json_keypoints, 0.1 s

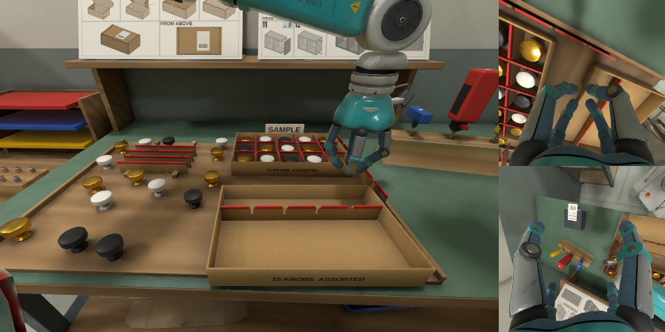R 496 -43 449, 24 -34 -91, 4 94 -34, 126, tips 0 -73 123, 72 0 123, 0 72 123, -72 0 123. L 516 101 87, 1 -3 -100, 26 -97 3, 21, tips 0 17 123, 17 0 123, 0 -17 123, -17 0 123. Base. Head 37 32. Camera 148 54 285, 68 51 -53, 60 -80 0
{"right": {"points": [466.7, -1.4, 557.5, 492.6, -111.1, 473.7, 499.0, 26.0, 423.5], "thumb": [0.0, -72.6, 123.2], "index": [72.4, 0.0, 123.3], "middle": [0.0, 72.4, 123.3], "ring": [-72.4, 0.0, 123.3]}, "left": {"points": [514.7, 104.1, 206.5, 520.9, 81.0, 87.1, 510.4, 120.8, 86.0], "thumb": [0.0, 17.3, 123.1], "index": [17.4, 0.0, 122.9], "middle": [0.0, -17.2, 122.7], "ring": [-17.0, 0.0, 123.0]}, "base": [0.0, 0.0, 0.000], "head": [0.647, 0.560]}

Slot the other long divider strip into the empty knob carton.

{"right": {"points": [466.7, -1.3, 557.5, 492.5, -111.0, 473.7, 499.0, 26.0, 423.5]}, "left": {"points": [529.8, 99.6, 207.0, 533.3, 76.2, 87.5, 528.7, 117.4, 86.5], "thumb": [0.0, 17.5, 123.1], "index": [16.9, 0.0, 122.9], "middle": [0.0, -17.5, 122.7]}, "base": [-0.3, 0.0, 0.000]}
